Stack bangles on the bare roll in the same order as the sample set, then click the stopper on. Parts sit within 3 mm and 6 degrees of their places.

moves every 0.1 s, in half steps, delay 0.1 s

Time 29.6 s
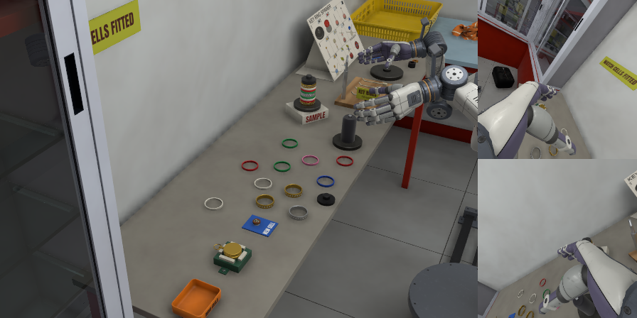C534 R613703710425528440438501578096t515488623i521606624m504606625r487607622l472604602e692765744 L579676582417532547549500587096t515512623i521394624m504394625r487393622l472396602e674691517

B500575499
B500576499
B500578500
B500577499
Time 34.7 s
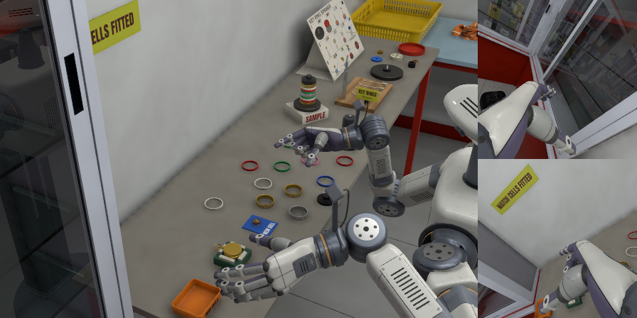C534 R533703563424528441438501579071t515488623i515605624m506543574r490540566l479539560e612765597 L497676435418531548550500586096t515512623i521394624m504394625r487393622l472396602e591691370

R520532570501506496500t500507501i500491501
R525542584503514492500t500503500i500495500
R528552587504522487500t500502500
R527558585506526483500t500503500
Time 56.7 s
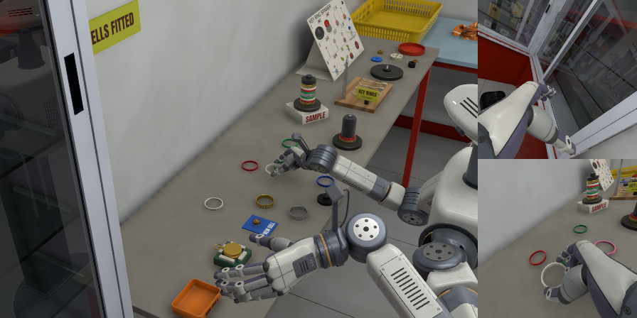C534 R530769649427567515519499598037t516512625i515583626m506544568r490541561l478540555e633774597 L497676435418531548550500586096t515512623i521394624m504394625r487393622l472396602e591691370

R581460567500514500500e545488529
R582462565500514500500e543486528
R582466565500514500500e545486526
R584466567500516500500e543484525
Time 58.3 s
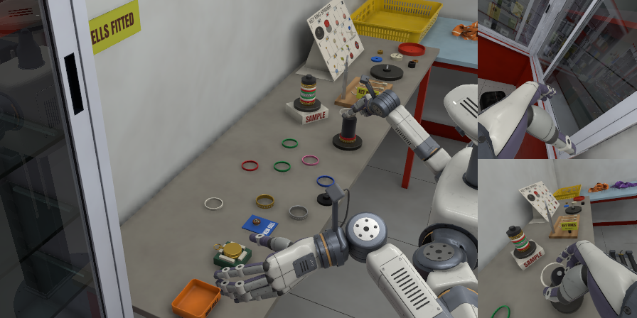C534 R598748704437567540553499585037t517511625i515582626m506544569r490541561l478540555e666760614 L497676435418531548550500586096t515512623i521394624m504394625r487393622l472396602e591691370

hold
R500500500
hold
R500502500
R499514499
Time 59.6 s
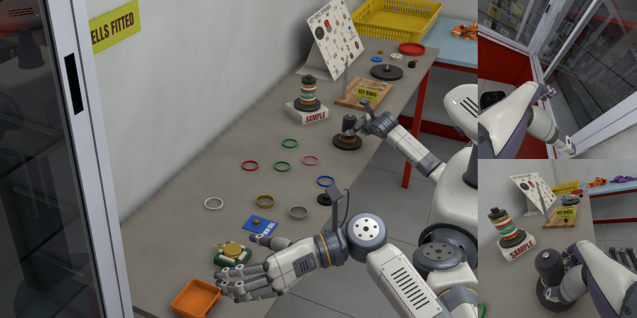C534 R600769705438567541554498584037t517511625i515582626m506544569r490541561l478540555e668767606 L497676435418532548550500586096t515512623i521394624m504394625r487393622l472396602e591691370

R500510500t500499500i500501500
R501502499t500497500i500503500
Rt500495500i500505500
Rt499494500i500506500m500500503r500500502l500500502
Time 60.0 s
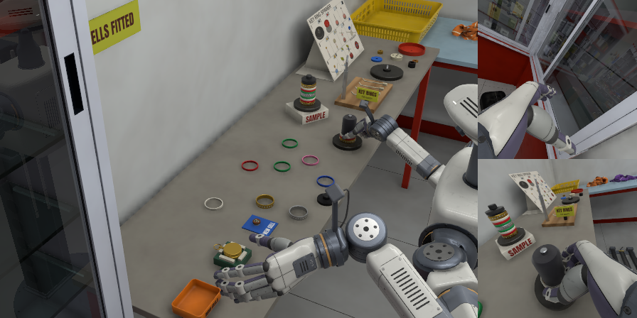C534 R600771705438567541554498584040t517510625i515585626m506544569r490541561l478540555e668768605 L497676435418531548550500586096t515512623i521394624m504394625r487393622l472396602e591691370

Rm500500504r500499503l501499503
Rt499497500m500500504r500499503
Rr500500502l500499502
R501496499m500500502r500500502l500500502
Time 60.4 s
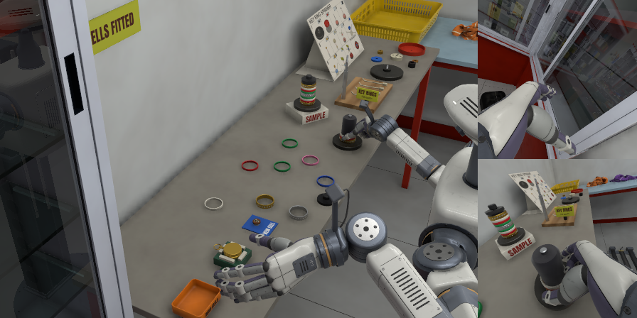C534 R600771705438567541554498584048t516504625i515590626m506543573r490540564l479539558e668768605 L497676435418531548550500586096t515512623i521394624m504394625r487393622l472396602e591691370

R509480495
R516460490e520488509
R520436483500498500500e527480513
R519420479e522476517
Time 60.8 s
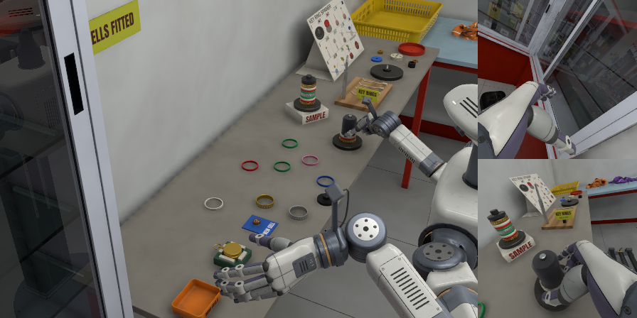C534 R602765704438567541554498584048t516504625i515590626m506543574r490540566l479539560e670767606 L497676435418531548550500586096t515512623i521394624m504394625r487393622l472396602e591691370

R499412482499496501500
R469422485499494501500
R434446492500494500500
R411470500500494500500
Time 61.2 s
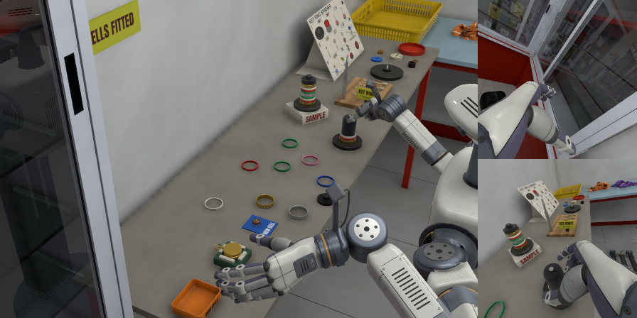C534 R599748700436566539551499586048t516504625i515590626m506543574r490540566l479539560e671762611 L497676435418531548550500587096t515512623i521394624m504394625r487393622l472396602e591690370

R398490504500494500500e432482530
R397498502500494500500
R400512502500492500500
R404528501501492501500
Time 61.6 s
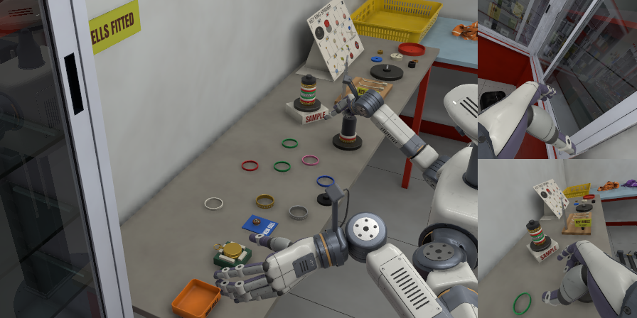C534 R578746700435567536547499588048t516504625i515590626m506543574r490540566l479539560e657758617 L497676435418532548550500587096t515512623i521394624m504394625r487393622l472396602e591691370

R412552501501494501500
R426570501500494500500
R441580502e466514485
R449582502501496501500e473514484
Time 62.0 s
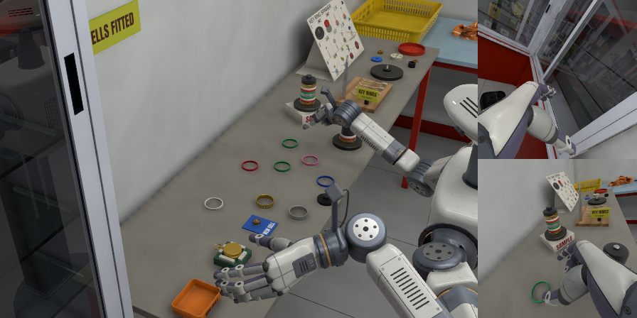C534 R561758701433567533543499590048t516504625i515590626m506543574r490540566l479539560e644760616 L497676435418532548550500587096t515512623i521394624m504394625r487393622l472396602e591691370

R462570504
R474554502500498500500
R489530503
hold
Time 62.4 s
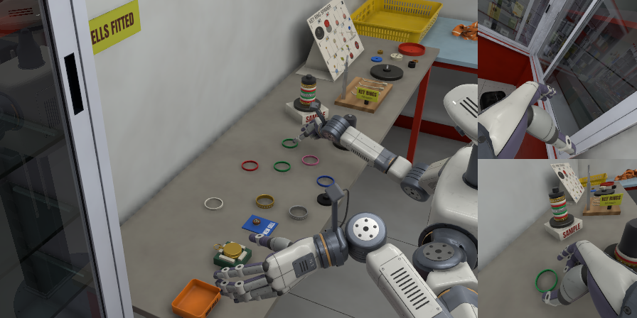C534 R553772701432566532541499591048t516504625i515590626m506543574r490540566l479539560e638762613 L497676435418532548550500586096t515512623i521394624m504394625r487393622l472396602e591691370

hold
hold
R491506505
R479516509
R470524512
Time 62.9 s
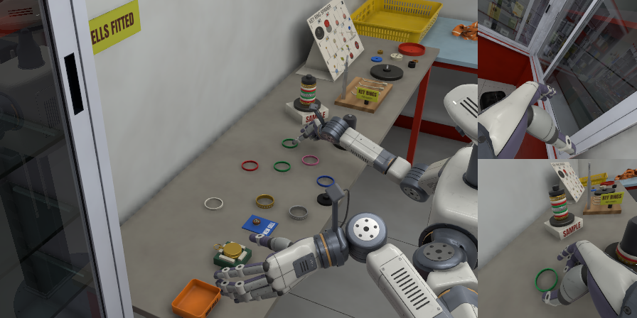C534 R553772702432566532542498591048t516504625i515590626m506543574r490540566l479539560e637762612 L497676435418531548550500586096t515512623i521394624m504394625r487393622l472396602e591691370

R470530512
R479528509
R489524505
R494516503
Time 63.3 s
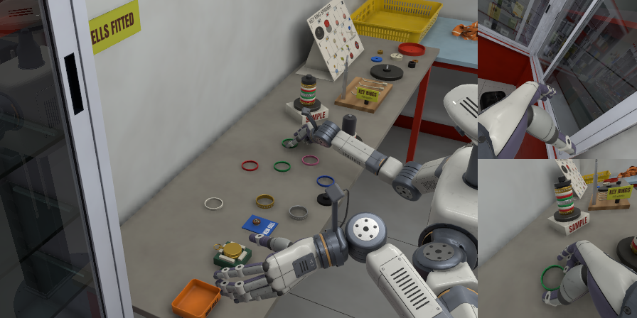C534 R547778704432567532541499591048t516504625i515590626m506543574r490540566l479539560e631761612 L497676435418532548550500587096t515512623i521394624m504394625r487393622l472396602e591691370

R499510501t499503500i500495500
R500506500t499510500i500489500
hold
Ri500496500
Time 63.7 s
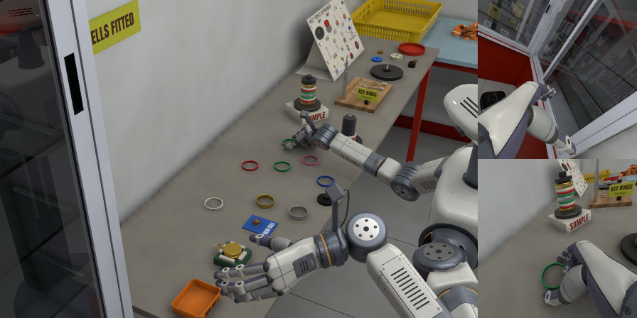C534 R546780705432566532541499591043t516506625i515585626m506543574r490540566l479539560e630761612 L497676435418531548550500586096t515512623i521394624m504394625r487393622l472396602e591691370

R501504501t499498500
Rt499501499i500495499m500500498r500500499l500500499
Rm500500497r500500497l500500497
R500504500t498504500i500495500m500500497
Rt498506500i500495500m500500497r500500497l500500497
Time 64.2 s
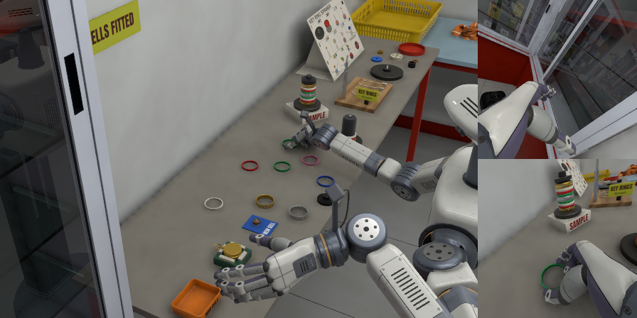C534 R546780705432566532542499591038t517508624i515579625m506544572r490540564l479539558e630761612 L497676435418531548550500586096t515512623i521394624m504394625r487393622l472396602e591691370

Rm500500497r500501498l500501498
Rt498505500m500500497r500501498
R500502500i501495500
R501492501
R504476501
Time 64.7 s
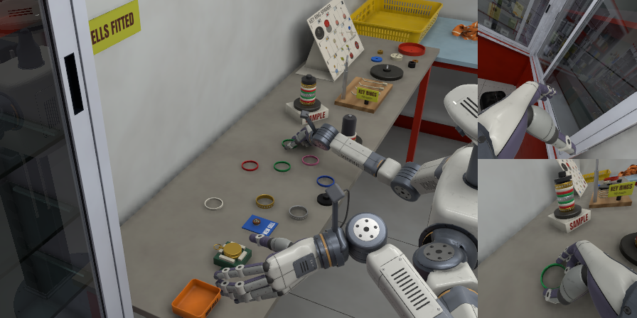C534 R546780705432566532542499591037t516509625i515579625m506544568r490541561l478540555e630761611 L497676435418531548550500586096t515512623i521394624m504394625r487393622l472396602e591691370

R514454500i500496500
R527438499500502500500t501504500e527492516
R548432501500504500500
R565432501500506500500
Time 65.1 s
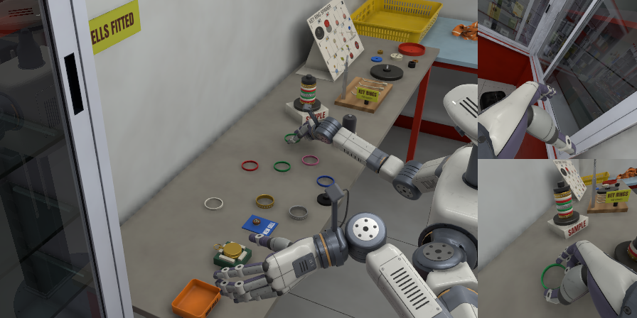C534 R549772705433567532542499591037t515509625i515579626m506544568r490541561l478540555e633760613 L497676435418532548550500586096t515512623i521394624m504394625r487393622l472396602e591691370

R579434501499506501500m500500501
R582440502499508501500
R588444502500508500500
R588450502500508500500e565492510
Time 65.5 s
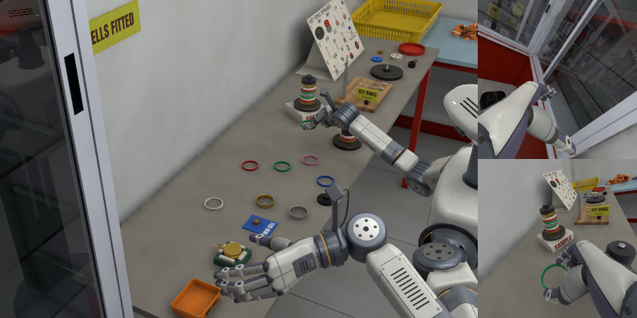C534 R565758705434566535547499588037t515509625i515579626m506543569r490541561l478540555e644759616 L497676435418531548550500586096t515512623i521394624m504394625r487393622l472396602e591691370

R590456502500508500500
R593462502500508500500
R590476502500506500500
R582490502500504500500
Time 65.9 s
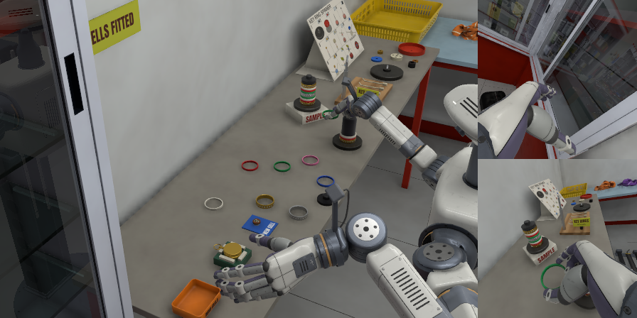C534 R584749705436566539552499586037t515509625i515579626m506544569r490541561l478540555e658758617 L497676435418531548550500586096t515512623i521394624m504394625r487393622l472396602e591691370

R566502500
R548506501500502500500e540502489
R527506502
hold
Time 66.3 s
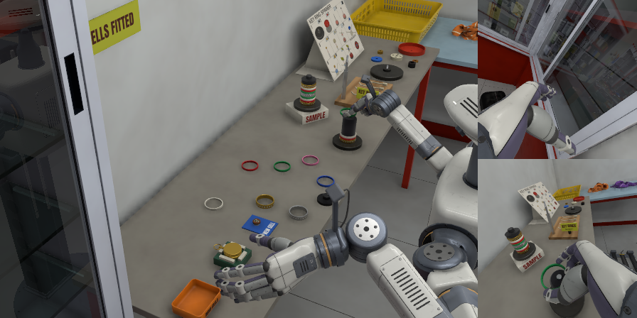C534 R599748705437566541554499584037t515509625i515579626m506544569r490541561l478540555e668759615 L497676435418531548550500586096t515512623i521394624m504394625r487393622l472396602e591691370

hold
hold
hold
R500512503
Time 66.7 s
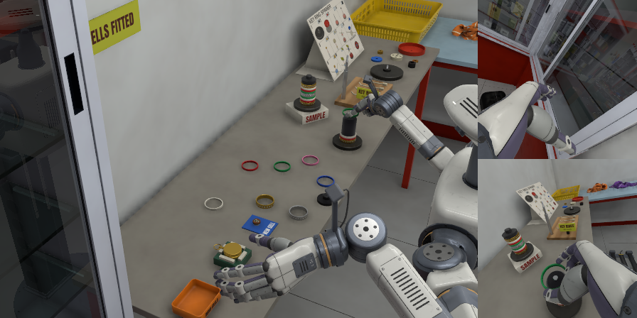C534 R600748705437566541554499584037t515509625i515579626m506544569r490541561l478540555e669759614 L497676435418532548550500586096t515512623i521394624m504394625r487393622l472396602e591691370

R499528504
R500548503t502505500
R500560503
R501564501
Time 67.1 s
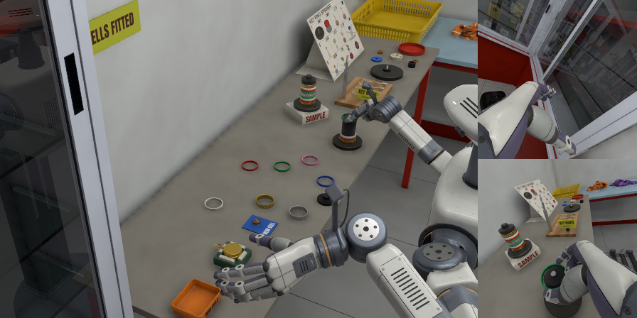C534 R600755706437566541554499584037t516509625i515579626m506544569r490541561l478540555e669761612 L497676435418532548550500586096t515512623i521394624m504394625r487393622l472396602e591691370

R500562500e505518479
R500550500t499504500
R500536500t499503500i500497500
R499520499t500501500i500499500
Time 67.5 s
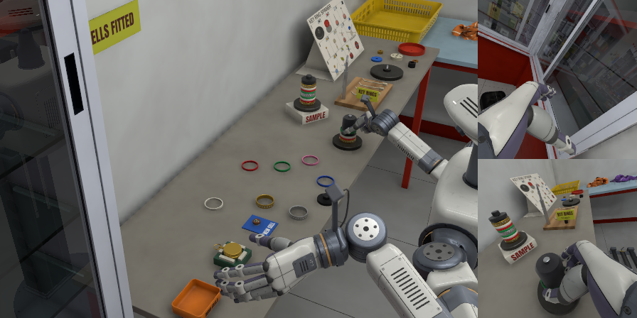C534 R600767706437566541554499584037t517509625i515579626m506544569r490541561l478540555e670765608 L497676435418531548550500586096t515512623i521394624m504394625r487393622l472396602e591691370

Rt501499500i500501500
R501502499t501497500i500503500
Rt500495500i500505500
Rt499493500i500510500m500500502r500500502l500500502
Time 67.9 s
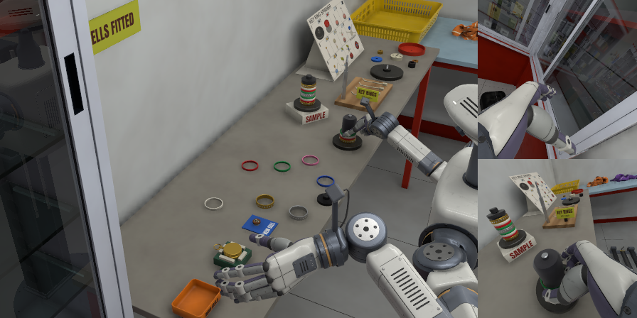C534 R600769706437566541554499584040t517507625i515582626m506544569r490541561l478540555e670766607 L497676435418531548550500586096t515512623i521394624m504394625r487393622l472396602e591691370

Rt498497500i500507500m500500504r500499503l500499503
Rm500500504
Rm500500503r500500502l501499502
R503500497r500500502
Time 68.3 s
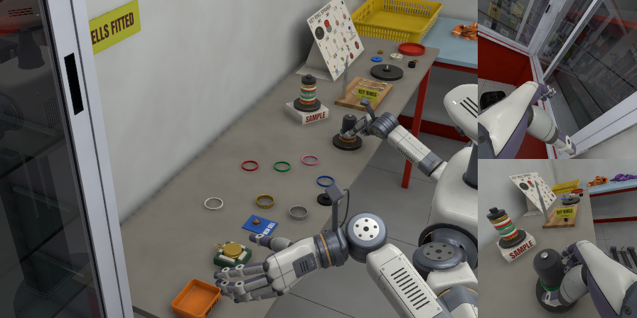C534 R600769706437566541554499584048t515503625i515590626m506543573r490540564l478539558e670766607 L497676435418531548550500586096t515512623i521394624m504394625r487393622l472396602e591691370

R517494486m500500501l500500501
R530486468l500500501
R532476441500496500500
R524472418500492500500e553508466
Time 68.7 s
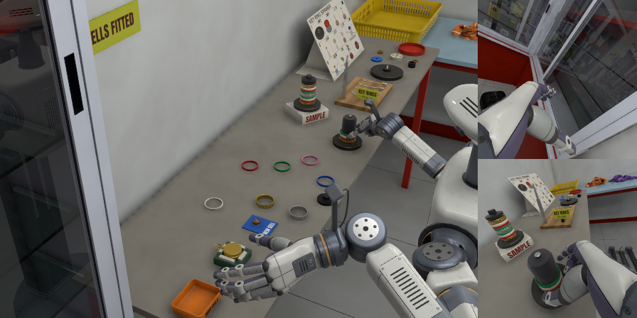C534 R604767701437566541554499584048t515503625i515590626m506543574r490540565l479539559e673767605 L497676435418532548550500586096t515512623i521394624m504394625r487393622l472396602e591691370

R502472404500488497500e545508465
R479476401500486497500e527510471
R461480402499484499500e512510478
R451484406499482499500e505508485
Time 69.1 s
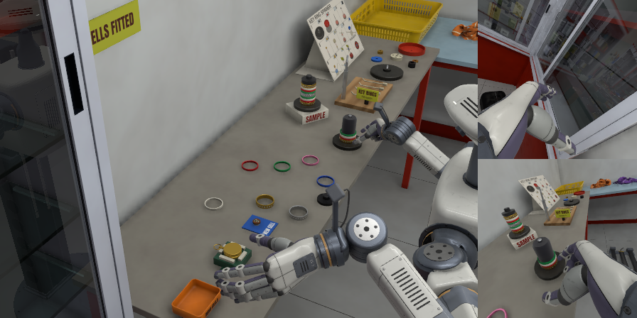C534 R603761681435567536547498588048t515503625i515590626m506543574r490540565l479539560e682769598 L497676435418531548550500587096t515512623i521394624m504394625r487393622l472396602e591691370

R444486407499480499500e496508490
R442488408500480500500e492508494
R442490408500480500500e490508496
R444496410499480499500e486508497
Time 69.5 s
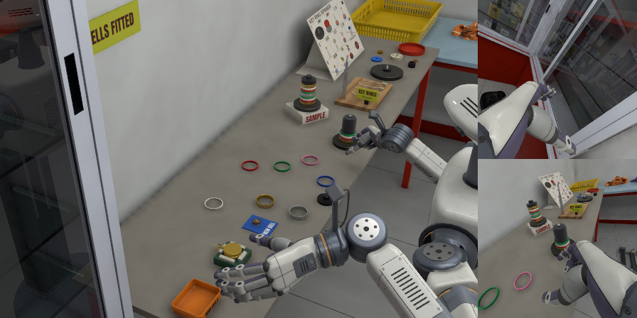C534 R592759661431567527534498594048t515503625i515590626m506543574r490540565l479539560e681771595 L497676435418531548550500587096t515512623i521394624m504394625r487393622l472396602e591691370

R442500408499478499500e482510495
R442504408499478499500e479512495
R442506408499478499500e475514494
R444510410499480499500e472516491
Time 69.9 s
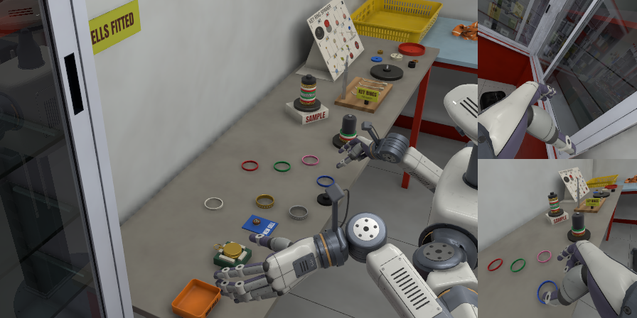C534 R580759642429568516520498598048t515503625i515590626m506543574r490540565l479539560e678773594 L497676435418532548550500587096t515512623i521394624m504394625r487393622l472396602e591691370

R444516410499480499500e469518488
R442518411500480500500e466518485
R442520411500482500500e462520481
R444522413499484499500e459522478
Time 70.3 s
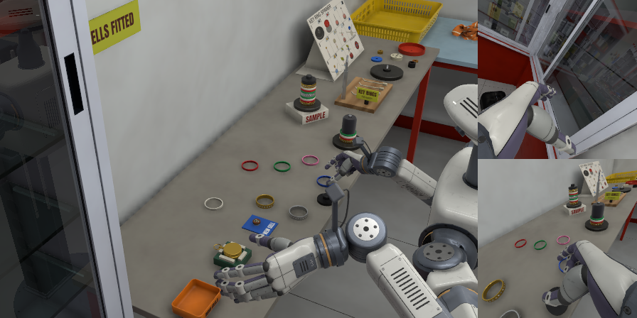C534 R567762622428569506506498600048t515503625i515590626m506543574r490540565l479539560e671777592 L497676435418532548550500587096t515512623i521394624m504394625r487393622l472396602e591691370

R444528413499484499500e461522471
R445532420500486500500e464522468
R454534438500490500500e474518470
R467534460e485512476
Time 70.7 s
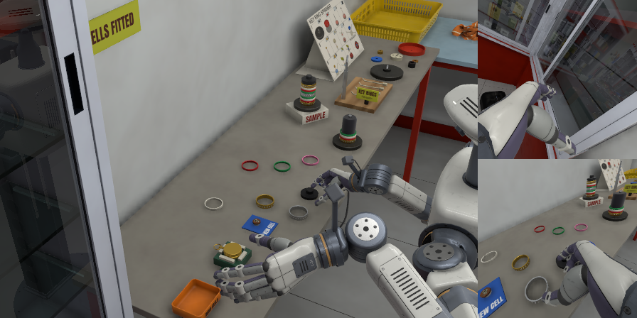C534 R556768605428569498496498600048t515503625i515590626m506543574r490540565l479539560e662781586 L497676435418532548550500587096t515512623i521394624m504394625r487393622l472396602e591691370

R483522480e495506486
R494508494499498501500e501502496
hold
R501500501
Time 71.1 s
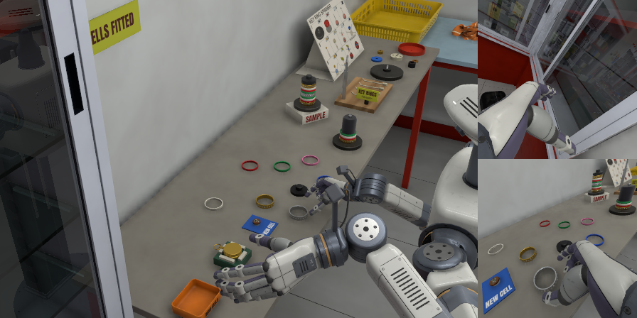C534 R552772601428569497494499600048t515503625i515590626m506543574r490540565l479539560e660783582 L497676435418532548550500586096t515512623i521394624m504394625r487393622l472396602e591691370

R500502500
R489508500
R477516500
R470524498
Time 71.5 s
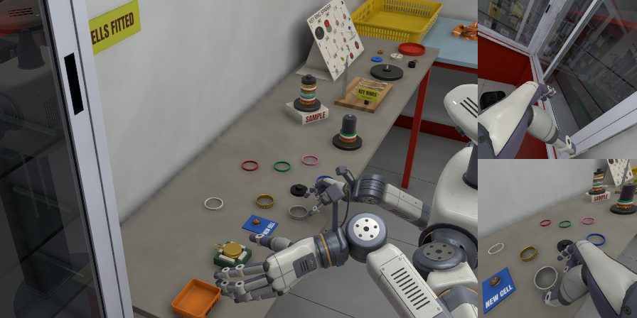C534 R551773601428569497494499600048t515503625i515590626m506543574r490540565l479539560e660783582 L497676435418531548550500586096t515512623i521394624m504394625r487393622l472396602e591691370

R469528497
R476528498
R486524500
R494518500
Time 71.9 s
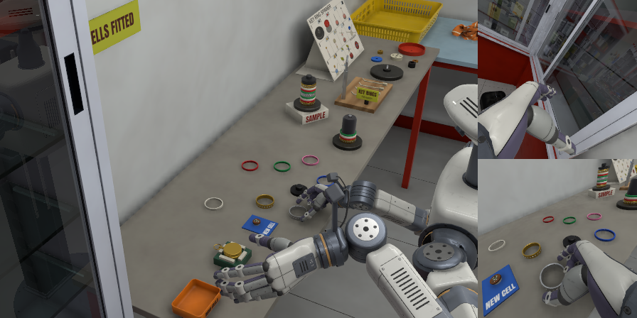C534 R545779601428569497494499600048t515503625i515590626m506543574r490540565l479539560e656784580 L497676435418532548550500586096t515512623i521394624m504394625r487393622l472396602e591691370

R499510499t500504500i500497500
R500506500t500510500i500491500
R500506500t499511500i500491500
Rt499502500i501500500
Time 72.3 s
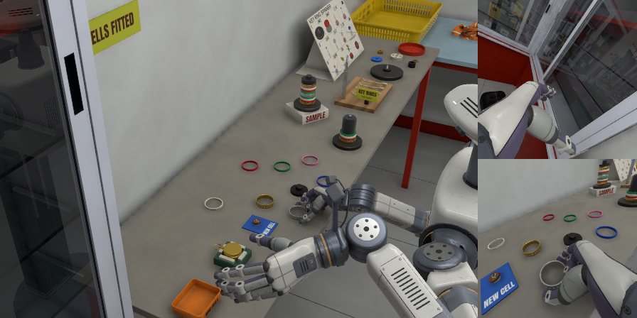C534 R545780600427569496494499600041t516508625i515584626m506543574r490540565l479539560e657784579 L497676435418531548550500586096t515512623i521394624m504394625r487393622l472396602e591691370

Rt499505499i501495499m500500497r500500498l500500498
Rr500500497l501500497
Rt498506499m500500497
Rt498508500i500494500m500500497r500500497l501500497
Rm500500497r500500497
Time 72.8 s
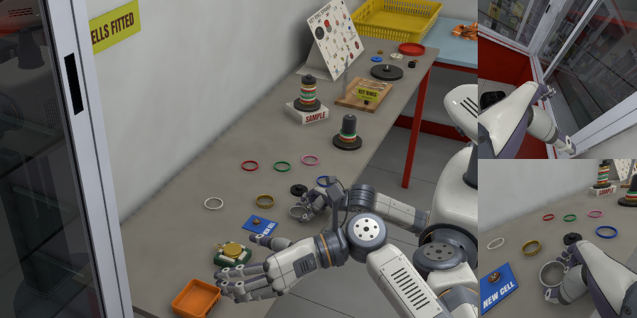C534 R545781600427569496494499600037t517511624i516582625m506543571r491540563l479539557e657784579 L497676435418531548550500586096t515512623i521394624m504394625r487393622l472396602e591691370

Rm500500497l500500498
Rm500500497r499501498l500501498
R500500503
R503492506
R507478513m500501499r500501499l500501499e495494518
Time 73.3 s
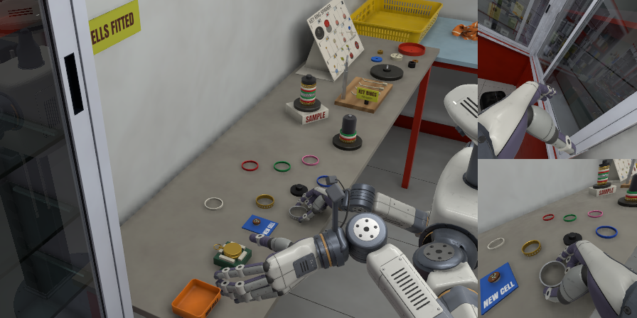C534 R545780600427569496494499600036t517512625i516581626m506544566r490541559l479540554e657784579 L497676435418531548550500586096t515512623i521394624m504394625r487393622l472396602e591691370

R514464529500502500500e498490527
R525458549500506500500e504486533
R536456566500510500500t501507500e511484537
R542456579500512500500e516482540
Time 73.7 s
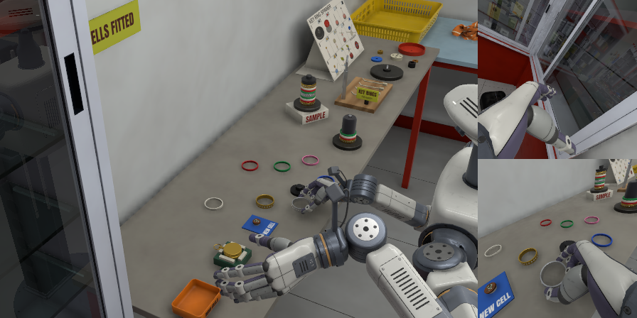C534 R548774606428569498496499600036t515512625i515582626m506544565r490542559l479541553e657783584 L497676435418532548550500586096t515512623i521394624m504394625r487393622l472396602e591691370

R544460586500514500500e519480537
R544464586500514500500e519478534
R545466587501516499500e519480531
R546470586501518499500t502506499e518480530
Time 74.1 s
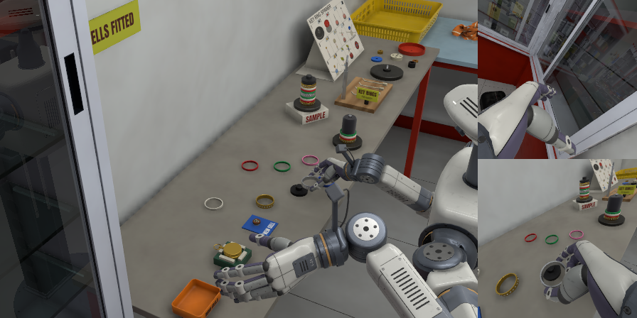C534 R557766624428569504505499600036t515512625i515582626m506544565r490542558l479541553e661778592 L497676435418531548550500586096t515512623i521394624m504394625r487393622l472396602e591691370

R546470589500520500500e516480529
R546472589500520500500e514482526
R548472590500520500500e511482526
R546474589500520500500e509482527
